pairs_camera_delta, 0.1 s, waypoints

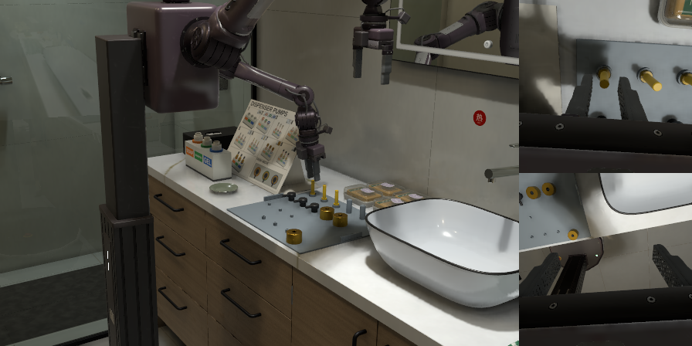R 283 -246 1657, 0 96 29, 44 26 -86, 110. L 187 10 2255, 15 92 37, 51 25 -82, 30. Base. Camera 746, 0 -96 -29

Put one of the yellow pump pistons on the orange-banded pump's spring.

R: position x=+1 y=+0 z=+0 | L: position x=+0 y=+15 z=+5 rotation rx=+0.1 ry=+0.0 rz=-0.1 grip=-23 | base forward=+0 left=+0 turn_left=+0.0
